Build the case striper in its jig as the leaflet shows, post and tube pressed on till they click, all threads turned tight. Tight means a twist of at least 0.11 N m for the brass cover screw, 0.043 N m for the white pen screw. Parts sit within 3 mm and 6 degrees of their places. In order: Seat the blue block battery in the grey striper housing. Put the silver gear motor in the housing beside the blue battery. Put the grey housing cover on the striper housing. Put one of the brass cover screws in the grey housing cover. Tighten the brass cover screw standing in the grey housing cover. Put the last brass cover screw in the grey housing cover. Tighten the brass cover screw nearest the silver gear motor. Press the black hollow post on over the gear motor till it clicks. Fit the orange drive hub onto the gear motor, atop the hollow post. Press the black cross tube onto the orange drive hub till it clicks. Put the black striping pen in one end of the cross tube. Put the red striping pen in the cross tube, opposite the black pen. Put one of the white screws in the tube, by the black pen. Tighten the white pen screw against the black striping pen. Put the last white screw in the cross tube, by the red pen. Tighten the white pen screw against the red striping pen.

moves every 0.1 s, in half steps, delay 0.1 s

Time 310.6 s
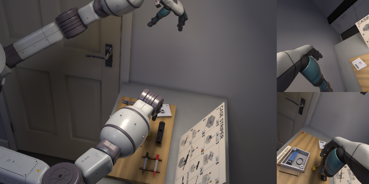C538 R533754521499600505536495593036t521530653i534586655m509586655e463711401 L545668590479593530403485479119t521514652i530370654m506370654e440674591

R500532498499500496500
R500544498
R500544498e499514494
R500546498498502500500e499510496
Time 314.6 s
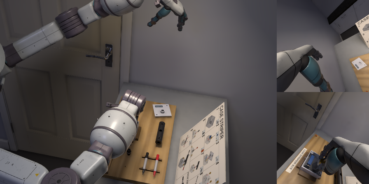C538 R514761527501600504520496598014t521538653i534572655m508573655e462714398 L545668590479593530403485479119t521514652i530370654m506370654e440674591

hold
R500500500500500502500
Re500494500
hold
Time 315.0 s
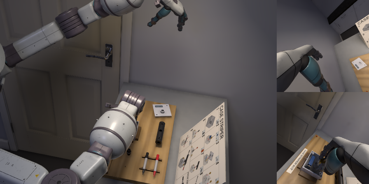C538 R513761527501600504520495598014t521538653i534572655m508573655e462715398 L545668590479593530403485479119t521514652i530370654m506370654e440674591

R500500500
hold
hold
hold
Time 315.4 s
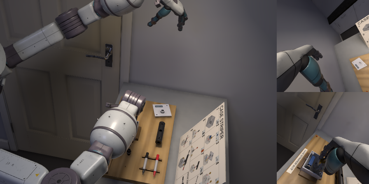C538 R513761527500600504520496598014t521538653i534572655m508573655e462714398 L545668590479593530403485479119t521514652i530370654m506370654e440675590

R500502500
hold
hold
hold
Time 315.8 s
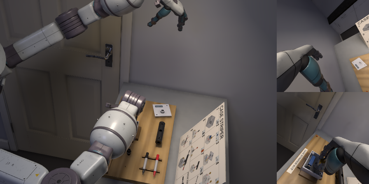C538 R513761527500600504520496598014t521538653i534572655m508573655e462714398 L545668590479593530403485479119t521514652i530370654m506370654e440675591

R502510502496500499500i498490496m500492496
R503522505494500501500
R501530506494500501500
R502530502
R500524500
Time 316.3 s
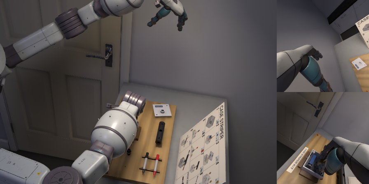C538 R514765528500600501520499598014t521538653i534572655m509573654e463715400 L545668590479593530403485479119t521514652i530370654m506370654e440675591

R500518498
R500514500e498500498
R500514500
R500510500
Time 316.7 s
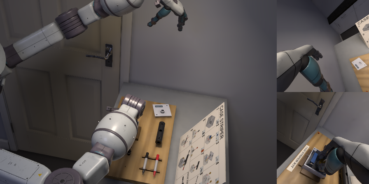C538 R514770528500600501520499598014t521538653i534572655m509573654e463716400 L545668590479593530403485479119t521514652i530370654m506370654e440675591

hold
hold
R500502500t502513496i498493498m500495498
R500500500t501505499i499497499m500498499
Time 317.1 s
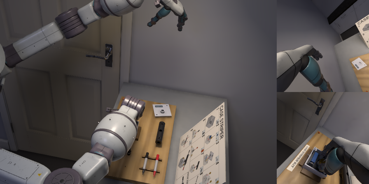C538 R514770528500600501520499598014t521538653i534572655m509573654e463717400 L545668590479593530403485479119t521514652i530370654m506370654e440675591

R500498500t500499500i500501500m500501500
R500498500498500500500
R500490502496500499500i500501500m500501500
R500480502490500500500t500500499m500502500
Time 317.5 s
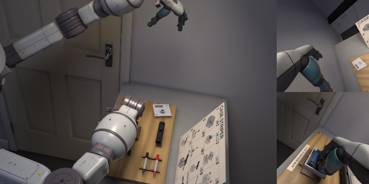C538 R514770528500600501520499598017t522536654i534574655m509574654e463716400 L545668590479593530403485479119t521514652i530370654m506370654e440674591

R500476500481500505500t500498500i500502500m500503500
R500480500470500507500t500498500
R500484500464500508500t500500501i500503500m500503500e520446567
R500486500464500508500t500502500i500503500
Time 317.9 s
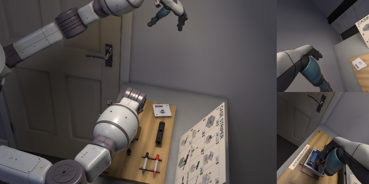C538 R513766527498599489520512597021t521534653i534575655m509577654e465711406 L545668590479593530403485479119t521514652i530370654m506370654e440674591

R500490500475500504500
R500496500489500502500t500502500
hold
Rt500501500
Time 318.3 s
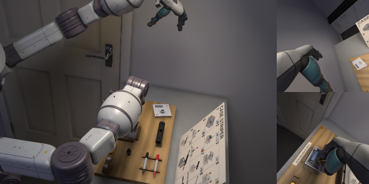C538 R513764527494596472519529594022t522536653i534578655m509578654e468704415 L545668590479593530403485479119t521514652i530370654m506370654e440674591

R500500500
R499502496
R498502489
R498504487
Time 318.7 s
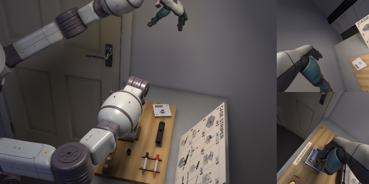C538 R513764526494596472519529594021t522537653i534578655m509578654e468704415 L545668590479593530403485479119t521514652i530370654m506370654e440674591

R498506489
R499510496
R500512498
R500516500
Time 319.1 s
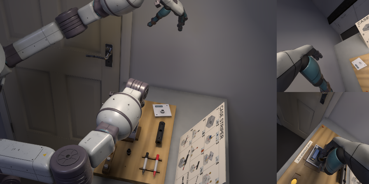C538 R513765524494596472519529594021t522537653i534578655m509578654e467705413 L545668590479593530403485479119t521514652i530370654m506370654e440674591

R502516500i499501500
R502516500
R502516500
R500516498500500500500i500503501
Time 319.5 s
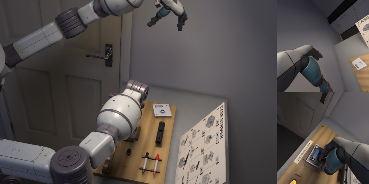C538 R513767525494596472519528594020t522537653i533576654m509578654e468706413 L545668590479593530403485479119t521514652i530370654m506370654e440674591

Ri501505501
hold
Ri501507502m500501501
R500512498t500498500i501509502m500504501
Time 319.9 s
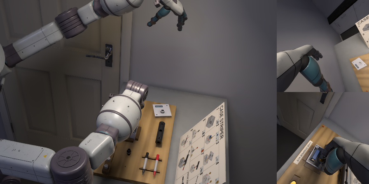C538 R513768525494596473519528594019t522537653i533575653m509578654e468707413 L545668590479593530403485479119t521514652i530370654m506370654e440674591

R502502502t500495500i501514502m500508501
R503490509500500500500t500493500i502517502m500511501e503490509
R505474517i502517502m500510501e500480512
R506460521i501510501m500502500e502476521
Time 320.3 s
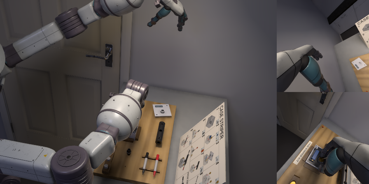C538 R513766526494596473519527594035t522532653i534589655m509587655e468706413 L545668590479593530403485479119t521514652i530370654m506370654e440674591

R510456522502500498500i499497500m500498500e504480523
R518460524504500499500i499493499m500497499
R533476528506500499500i499493499
R547486541509500497500
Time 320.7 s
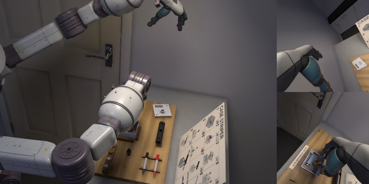C538 R516758531495597475519525595037t522530653i534588655m509586655e468702417 L545668590479593530403485479119t521514652i530370654m506370654e440675591

R557502553513500498500
R564508560515500497500e517520554
R570516562515500497500e519524564
R570516563515500497500e516530566
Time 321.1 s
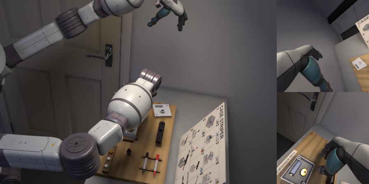C538 R528758542496599484519517597035t522530653i533586654m509586654e471706427 L545668590479593530403485479119t521514652i530370654m506370654e440675591

R570522563515500497500e516534570
R568524561515500495500
R565522558513500494500
R557524553513500496500
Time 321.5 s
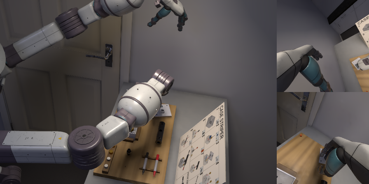C538 R543763555497600493519507598035t522530653i533586654m509586654e475712441 L545668590479593530403485479119t521514652i530370654m506370654e440675591

R550522548511500496500
R544522538509500496500
R526514523
R511506508
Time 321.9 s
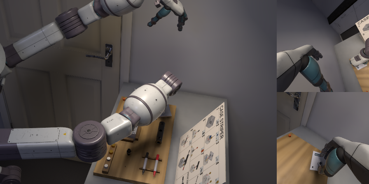C538 R552767564499600500519500598035t522530653i533586654m509586654e476719455 L545668590479593530403485479119t521514652i530370654m506370654e440675591

hold
hold
hold
hold
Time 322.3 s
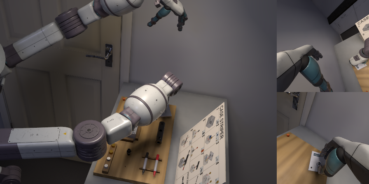C538 R553767564500600500519500598035t522530653i533586654m509586654e476720456 L545668590479593530403485479119t521514652i530370654m506370654e440675591

R502512502e498500500
R502524500e500506500
R500530500e500512498
R500530500
